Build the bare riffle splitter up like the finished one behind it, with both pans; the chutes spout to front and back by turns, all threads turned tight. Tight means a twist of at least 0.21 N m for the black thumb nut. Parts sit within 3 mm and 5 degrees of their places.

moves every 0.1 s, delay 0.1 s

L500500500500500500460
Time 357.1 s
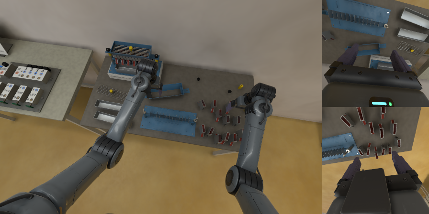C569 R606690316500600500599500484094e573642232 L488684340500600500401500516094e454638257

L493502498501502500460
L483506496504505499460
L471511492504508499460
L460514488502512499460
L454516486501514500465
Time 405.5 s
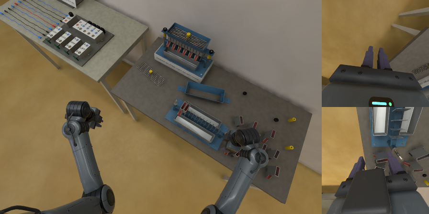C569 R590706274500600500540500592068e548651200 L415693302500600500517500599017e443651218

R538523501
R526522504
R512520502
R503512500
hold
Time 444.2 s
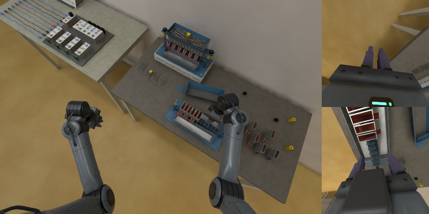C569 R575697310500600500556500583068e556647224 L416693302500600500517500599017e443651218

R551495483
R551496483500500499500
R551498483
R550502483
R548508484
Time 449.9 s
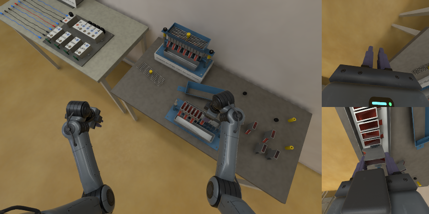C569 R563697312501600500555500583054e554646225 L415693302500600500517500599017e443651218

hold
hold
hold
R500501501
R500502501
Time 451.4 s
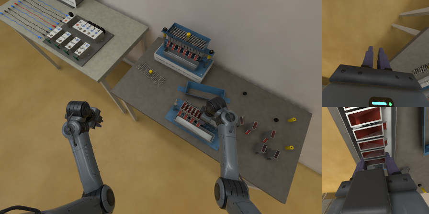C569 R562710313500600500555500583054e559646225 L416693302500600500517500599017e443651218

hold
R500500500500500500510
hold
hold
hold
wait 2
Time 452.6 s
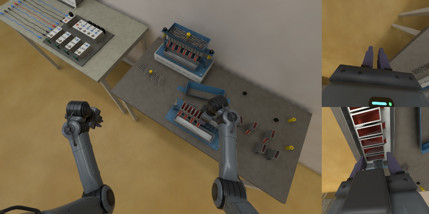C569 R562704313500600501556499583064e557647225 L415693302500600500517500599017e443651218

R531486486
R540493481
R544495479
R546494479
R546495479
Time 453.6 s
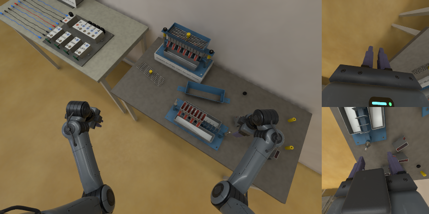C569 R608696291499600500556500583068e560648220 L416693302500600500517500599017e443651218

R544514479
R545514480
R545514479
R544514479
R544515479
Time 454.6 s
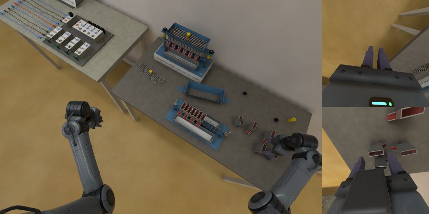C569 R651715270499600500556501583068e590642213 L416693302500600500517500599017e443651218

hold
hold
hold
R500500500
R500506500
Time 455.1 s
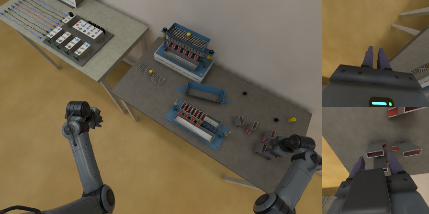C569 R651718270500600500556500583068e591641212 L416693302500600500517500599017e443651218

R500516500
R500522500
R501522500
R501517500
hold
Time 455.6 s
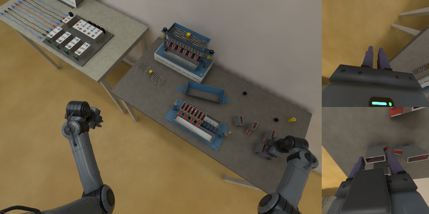C569 R651727270500600500556501583068e595639213 L416693302500600500517500599017e443651218

hold
R499500500
R499501500500501500481
hold
hold
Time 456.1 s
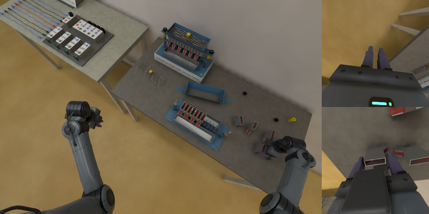C569 R651728270500600500557500582068e594639213 L416693302500600500517500599017e443651218

hold
hold
hold
R499495500
R498484501
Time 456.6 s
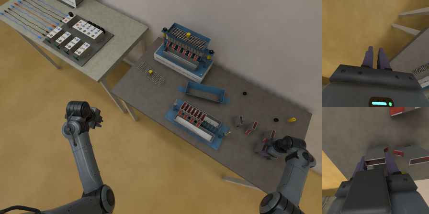C569 R651728270500600500557501582054e594640213 L416693302500600500517500599017e443651218

R493475506
R484472514
R474474522
R467476528
R464477530500499500500
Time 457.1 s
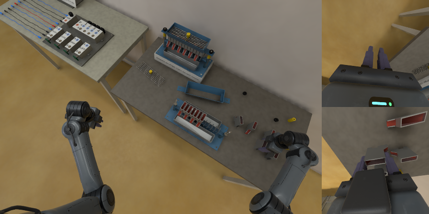C569 R643714277500600500557500582054e584644216 L415693302500600500517500599017e443651218

R463478530
R461480529
R460482528
R459483527
R458484525
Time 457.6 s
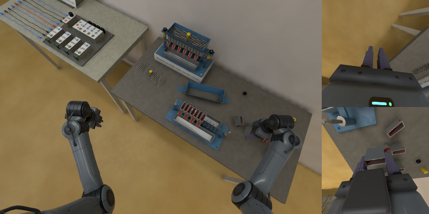C569 R621703294500600500556500583054e571645223 L415693302500600500517500599017e443651218

R457485524
R455485523
R453487520
R451492515
R450496511
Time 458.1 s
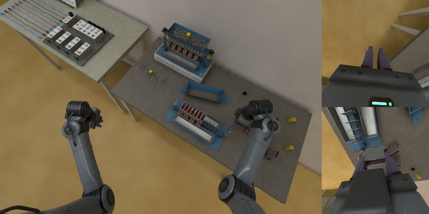C569 R596695306500600500556500583054e560646226 L416693302500600500517500599017e443651218

R449497508
R451499506
R456502503
R467506501
R481513501
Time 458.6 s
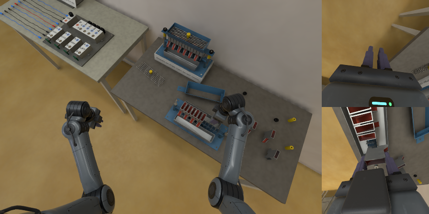C569 R570695309500600500556500583054e553647224 L415693302500600500517500599017e443651218

R492514500
hold
hold
hold
R500501500500499500500
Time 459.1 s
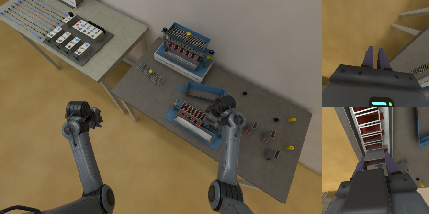C569 R567699309500600500556500583054e554647223 L416693302500600500517500599017e443651218

R499503500
R499505501
R500506501
R501510500
R501515499
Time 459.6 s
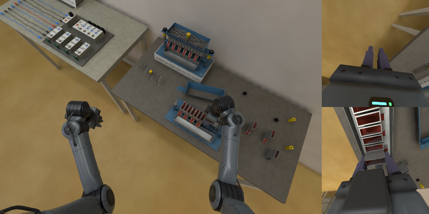C569 R566701310500600500555500583054e556647223 L416693302500600500517500599017e443651218

R500517500
R499516500
R500512500
R500509500
R500505500
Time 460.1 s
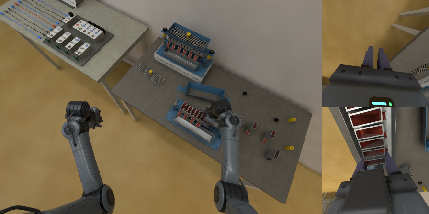C569 R566710309500600500555500583054e559647222 L416693302500600500517500599017e443651218

hold
hold
R500501500500500500510
hold
hold
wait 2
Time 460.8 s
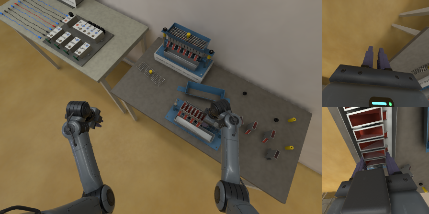C569 R566711310500600500555500583064e559647222 L416693302500600500517500599017e443651218

hold
R500498500
R500488500
R501478499500500500504
R505474497500501500500
R511476493500503500500
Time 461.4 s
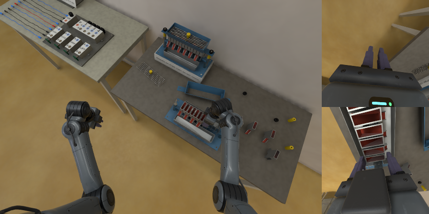C569 R567704309500600500556500583064e556648222 L415693302500600500517500599017e443651218

R521487487500505500500
R531500480500507500500
R538507475499508500500
R541509473499509500500
R542510473500509500500
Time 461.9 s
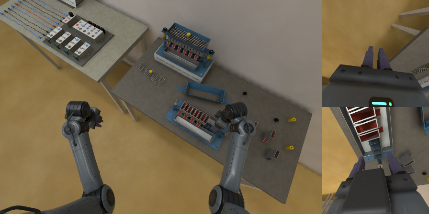C569 R582701299500600500565500576068e555649216 L416693302500600500517500599017e443651218

R543510473500509499500
R543510473500509499500
R543510473500510500500
R543510472500510500500
R543509472500509499500
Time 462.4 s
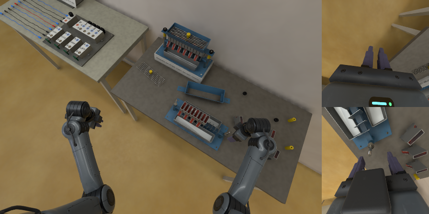C569 R604706286500600500577500564068e559650211 L416693302500600500517500599017e443651218

R543509472500509499500
R542510473500509500500
R543510473500509500500
R543509473500510500500
R542509473500510499500
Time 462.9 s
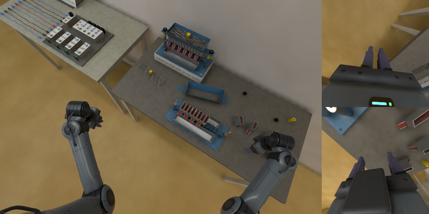C569 R627712270500600500587500550068e566650208 L415693302500600500517500599017e443651218

R539509475500508499500
R530507480500506500500
R521504487500505500500
R510502494
hold
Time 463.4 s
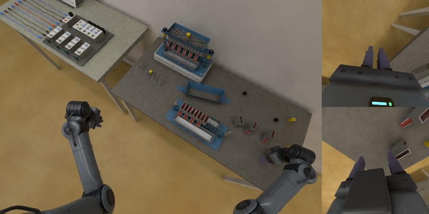C569 R646716258500600500593500536068e576648206 L416693302500600500517500599017e443651218

R500500499
hold
R500500500
hold
B499498503
B495492512
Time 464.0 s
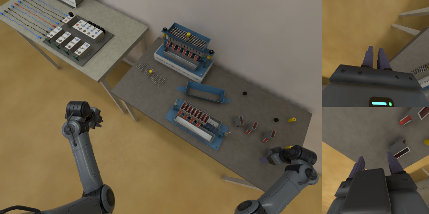C569 R646716258500600500593500536068e576648206 L416693302500600500517500599017e443651218

B489483525
B483473538
B478465549
B474459559
B472454566
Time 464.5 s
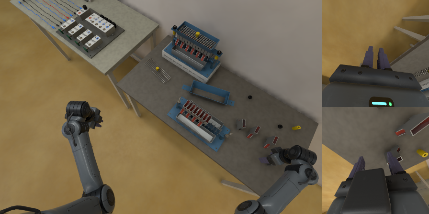C568 R650716261500600500591500541068e584648206 L417693294500600500512500599017e450651209

B471450571
B470448573
B469449574
B470451571
B473453567
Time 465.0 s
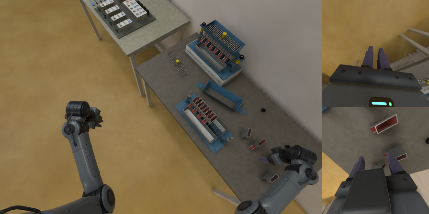C569 R649716265500600500590500543068e585648209 L415693292500600500510500599017e451651208

B476458560
B479465551
B483473539
B488482527
B493491515
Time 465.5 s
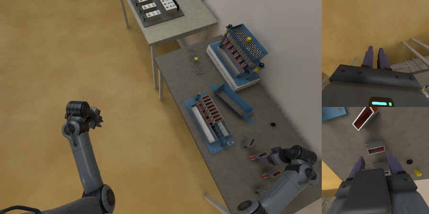C569 R650715259500600500593500538068e581647206 L419692298500600500515500599017e448650216

hold
hold
hold
hold
hold
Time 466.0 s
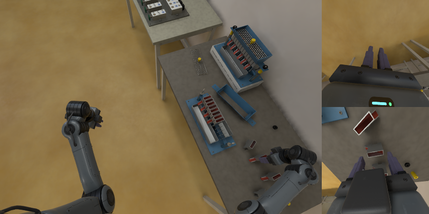C569 R649716257500600500593500537068e579648205 L418693299500600500516500599017e446651216

hold
hold
R500507499
R500515498
R500520498
R500521499
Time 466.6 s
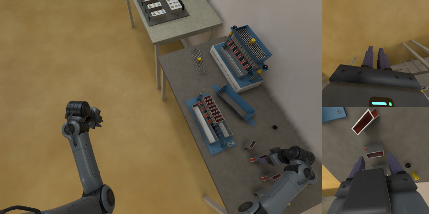C569 R649719256500600500593500537068e580648204 L418693299500600500516500599017e446651216

R500518500
R500515500
R500509500
hold
hold
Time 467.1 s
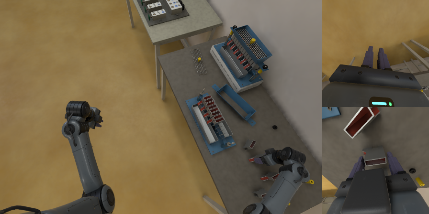C569 R649728256500600500593500537068e584647202 L418693299500600500516500599017e446651216

R500500500500500500481
hold
hold
hold
hold
hold
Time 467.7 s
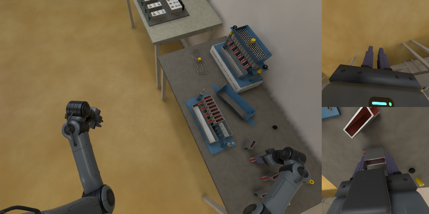C569 R649728256500600500593500537054e584647203 L418693299500600500516500599017e446651216

R499499500
R499489501
R499477502
R498463503
R495455506
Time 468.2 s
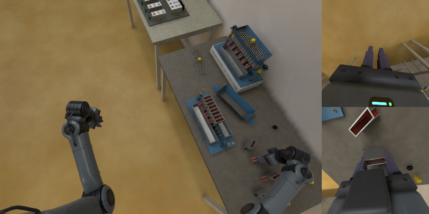C569 R649721257500600500593500537054e582648203 L418693299500600500516500599017e446651216

R490460514
R484469522
R476479530
R469487535
R463490536500501500500
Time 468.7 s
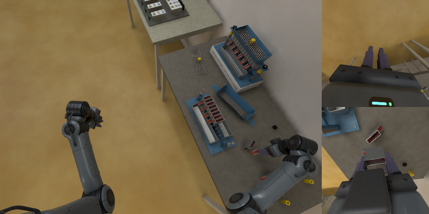C569 R638703270500600500593500537054e572649212 L418693299500600500516500599017e446651216

R460490534
R458490531
R458490529
R457491528
R456491528502500500500
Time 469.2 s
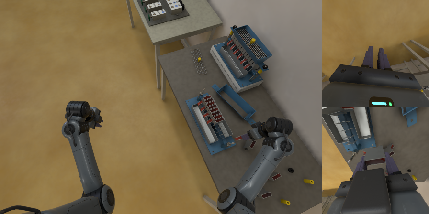C569 R615697287501600500593499536054e564649215 L418693299500600500516500599017e446651216

R455492527503500499500
R456494525504500499500
R460497522
R466501519500500501500
R477508512498501502500
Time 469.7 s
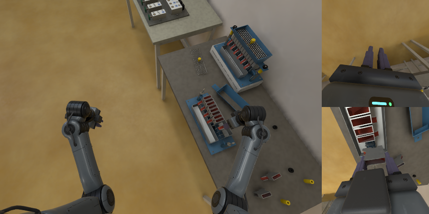C569 R592695300502600504593497536054e560649215 L418693299500600500516500599017e446651216

R488514505496500502500
R496510501497500501500
hold
R501500500
hold
hold
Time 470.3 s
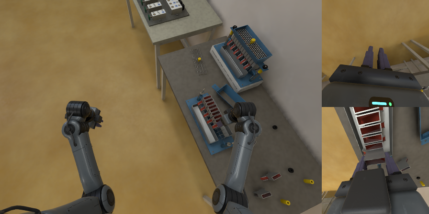C569 R589699301500600500594500535054e561649217 L418693299500600500516500599017e446651216

hold
R500501500
R500502500500499500500
R500504500
R501507500
R501511500
R500515500
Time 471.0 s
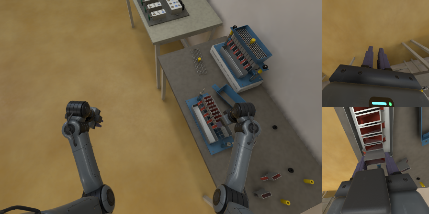C569 R589701301500600500593500536054e561649217 L418693299500600500516500599017e446651216

R499516500
R499516500
R500513500
R501509500
R500505500
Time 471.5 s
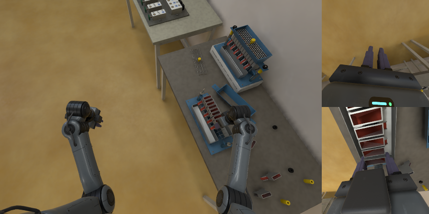C569 R589710301500600500593500536054e564649216 L418693299500600500516500599017e446651216

hold
hold
R500501500500500500510
hold
hold
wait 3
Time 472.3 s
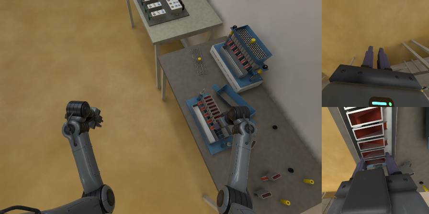C569 R589711301500600500593500536062e564649216 L418693299500600500516500599017e446651216

R500493500
R500481500
R501474497500500500504
R505473491
R511479479501501499500
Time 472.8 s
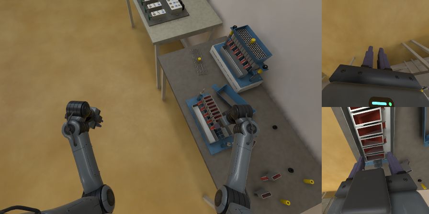C569 R589702300500600500593500536068e561649215 L418693299500600500516500599017e446651216

R519487467503501499500
R524492458503501499500
R526493455501501499500
R526495454498501500500
R526499453496501501500
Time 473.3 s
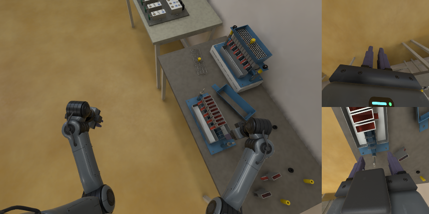C569 R600696283501600504594497534068e554651205 L418693299500600500516500599017e446651216

R526504453497502501500
R526508453498502501500
R526510453
R526511454499501500500
R526512454
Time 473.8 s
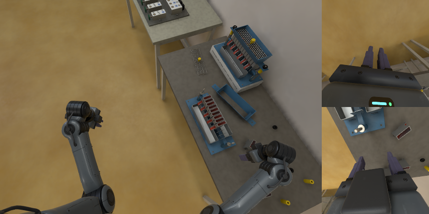C569 R616699254499600500595501532068e546651199 L418693299500600500516500599017e446651216

R526511455500501499500
R526510455500502499500
R526511454
R526511454
R526511454500501500500
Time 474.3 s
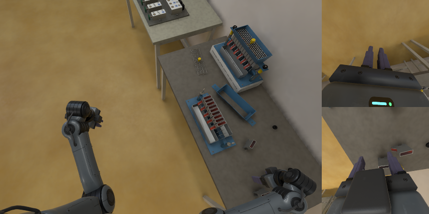C569 R629705231500600500595500530068e547651199 L418693299500600500516500599017e446651216

R524513458500502500500
R521518463
R515521473499501499500
R507522485
R502517495
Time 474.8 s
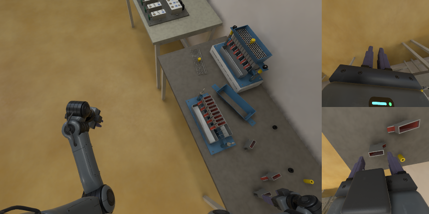C569 R641715209500600500596500528068e555652195 L418693299500600500516500599017e446651216

R500508499
hold
R500500500
hold
R500505501
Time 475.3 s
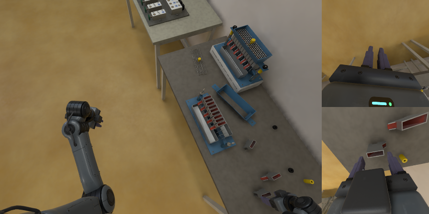C569 R641718208500600500596500528068e555652193 L418693299500600500516500599017e446651216

R501515501
R500522500
R500523499
R500517499
R500507500
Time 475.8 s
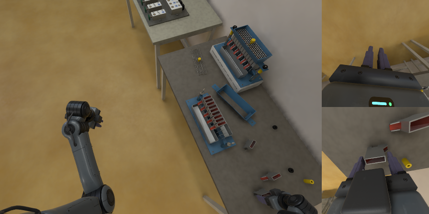C569 R641728208500600500596500528068e558651188 L418693299500600500516500599017e446651216

hold
hold
R500500500500500500481
hold
hold
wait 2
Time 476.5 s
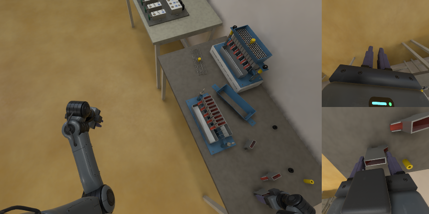C569 R641728208500600500596500528054e558651188 L418693299500600500516500599017e446651216

hold
R500495501
R499483502
R497474510
R494472523
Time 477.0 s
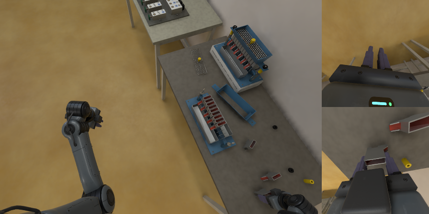C569 R641723209500600500596500528054e556651191 L418693299500600500516500599017e446651216

R490473535500499500500
R488475544
R487477546500499501500
R486478547500499501500
R485477547500499500500
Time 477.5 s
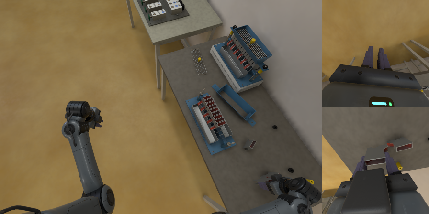C569 R635709231500600500596500529054e553651198 L418693299500600500516500599017e446651216

R483477546500499500500
R482477545
R481477545501499500500
R480477544501498500500
R478477544
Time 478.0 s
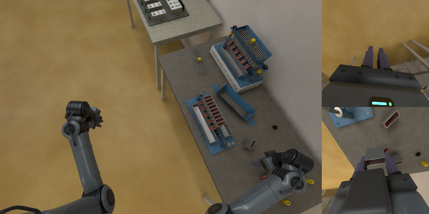C569 R625696256501600500595499531054e554651204 L418693299500600500516500599017e446651216

R477477543501499500500
R475477542504499498500
R473479540506499497500
R471483536507499496500
R471494532506499498500
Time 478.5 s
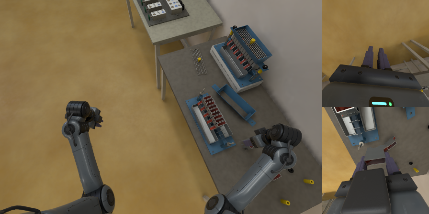C569 R611684279504600506594494533054e554651208 L418693299500600500516500599017e446651216

R471512528502499501500
R470525526498498502500
R469529525496498503500
R474528520495499503500
R483524512495500503500
